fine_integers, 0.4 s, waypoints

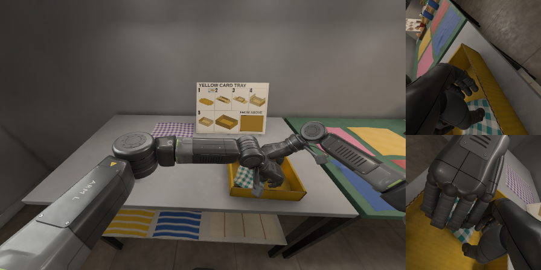R 491 -250 883, 0 5 -100, 6 100 5, 31, tips 15 24 124, 21 70 125, 4 70 125, -13 71 122, -27 72 109. L 421 -224 883, 23 -1 -97, 7 100 1, 31, tips 15 -24 124, 21 -70 125, 4 -70 125, -13 -70 122, -28 -73 109. Base. Head 2 34. Camera 119 0 1356, 78 3 -62, 4 -100 0
49112,-25025,88334,-959,-31383,-805,3106,1474,2396,12448,2099,6985,12542,384,7018,12538,-1251,7076,12182,-2720,7227,10948,42092,-22383,88332,972,29126,-21,3141,1496,-2368,12418,2117,-6991,12502,385,-7028,12532,-1269,-7002,12173,-2801,-7251,10913,0,0,0,364,5944

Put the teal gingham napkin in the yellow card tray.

49072,-25037,85976,-958,-31388,-809,3099,1488,2379,12450,2095,6950,12541,387,7037,12535,-1248,7082,12179,-2723,7245,10949,42150,-22399,85848,974,29124,-31,3162,1505,-2334,12420,2114,-6997,12500,388,-7034,12528,-1267,-7020,12177,-2793,-7184,10910,-1,-14,-2,335,5944
